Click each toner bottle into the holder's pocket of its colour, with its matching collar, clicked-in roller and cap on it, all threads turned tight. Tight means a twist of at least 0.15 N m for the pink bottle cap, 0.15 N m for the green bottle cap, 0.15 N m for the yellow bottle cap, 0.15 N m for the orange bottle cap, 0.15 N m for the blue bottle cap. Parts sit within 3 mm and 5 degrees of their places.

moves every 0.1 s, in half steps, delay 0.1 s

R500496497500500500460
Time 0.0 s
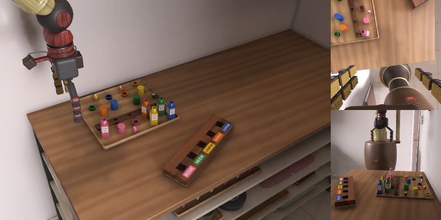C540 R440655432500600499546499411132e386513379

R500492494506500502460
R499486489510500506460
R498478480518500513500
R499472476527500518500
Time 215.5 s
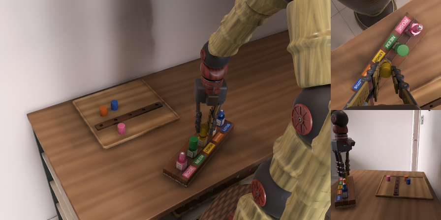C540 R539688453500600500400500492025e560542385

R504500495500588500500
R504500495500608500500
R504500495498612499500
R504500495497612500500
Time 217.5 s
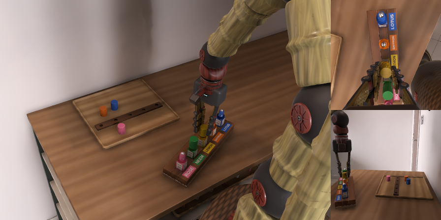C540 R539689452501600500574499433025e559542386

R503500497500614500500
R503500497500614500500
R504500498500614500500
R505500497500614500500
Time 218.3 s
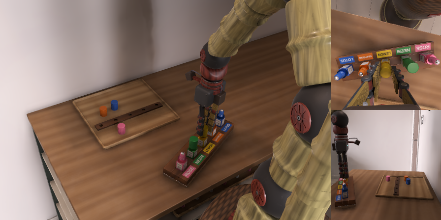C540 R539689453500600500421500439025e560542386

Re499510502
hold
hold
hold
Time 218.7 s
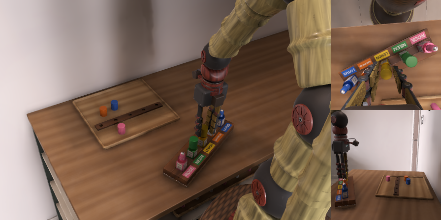C540 R540689452500600500415500448034e560542385

R500498500500494500500
R500498500500454500500
R501496498500412500500
R501496498501392498500
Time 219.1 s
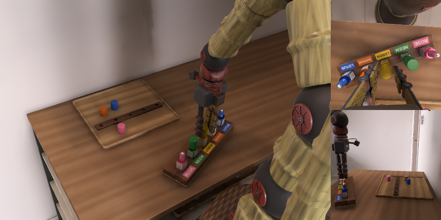C540 R539689452500600499437500423034e560542386

R501496498501388498500
R500498497500388500500
R500498497500388500500
R501496498500388500500
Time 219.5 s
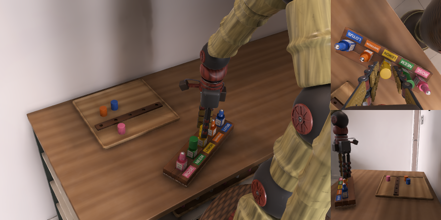C540 R539690452501600500515500401034e559542386

R501496498500388500500
R501496498500388500500
R503498497500388500500
R501498498500388500500
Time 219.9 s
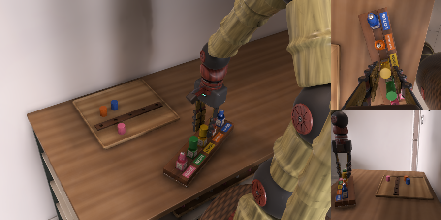C540 R539689452500600500577500436034e559542386

R500498497500388500500
R500496497500388500500
R501496498500388500500
R501498498500388500500
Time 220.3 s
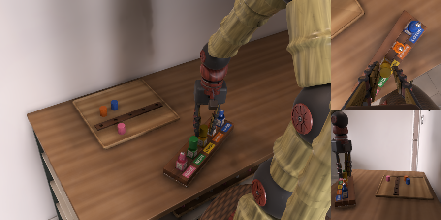C540 R539689452500600500599500514034e560542386

R501498498500388500500
R501498498500388500500
R501496498500388500500
R501496498500388500500
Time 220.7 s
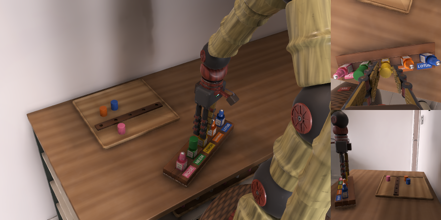C540 R539689452500600499547501588034e559542386

R501498498502388501500
R500498497502388501500
R501498496501388498500
R501496498501388498500
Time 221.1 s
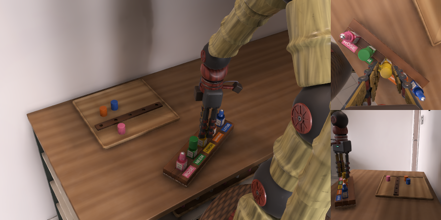C540 R539689452500600499476500597034e560542386

R501496498500388500500
R501496498500388500500
R501498498500388500500
R500498497500388500500
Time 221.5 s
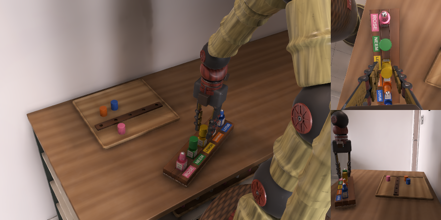C540 R539689452501600499407501538034e559542386

R500498497502396501500
R501496498502434501500
R501496498
hold
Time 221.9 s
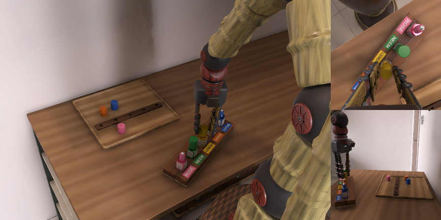C540 R539689452500600500401500489034e560542386

R500498497500500500486
hold
hold
hold
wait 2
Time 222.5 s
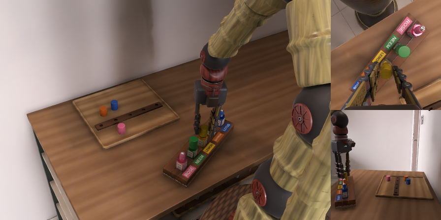C540 R539689452500600500401500489032e559542386

hold
hold
R503496500500500500492
hold
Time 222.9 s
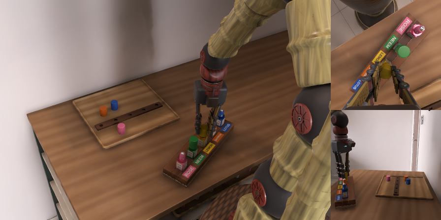C540 R539689452500600500401500489026e560542386

hold
hold
R503496500500546500500
R503496500500594500500
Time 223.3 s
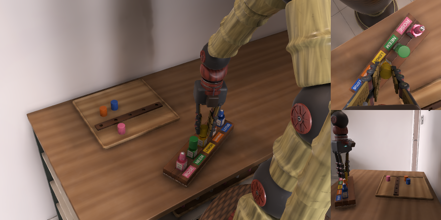C540 R539689452500600500400500501025e560542386

R503498500500612500500
R504498498500612500500
R504498498500614500500
R504498498500614500500
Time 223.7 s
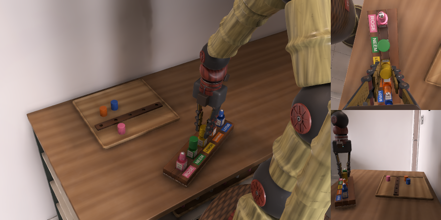C540 R539690452500600500426500567025e559542386

R504498498500614500500
R505498497500614500500
R505498497500614500500
R505498497500614500500
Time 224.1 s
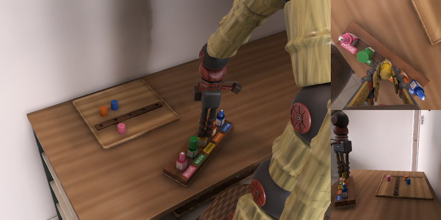C540 R539690453500600500500500600025e559542386

R505498497500614500500
R507498495500614500500
R505498494500612500500
R505498494500612500500
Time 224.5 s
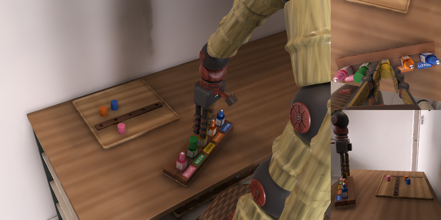C540 R539690453500600500574500567025e559542386

R505498494499614502500
R505498494499614502500
R504498493497614500500
R502498494497614500500
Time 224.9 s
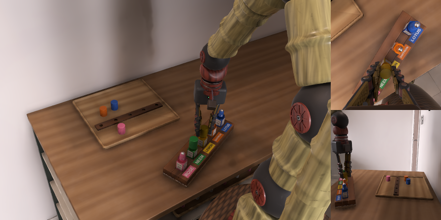C540 R539690453500600501600500490025e559542386

R502498494499614502500
R502498494499614502500
R502498494499614502500
R502498494499614502500
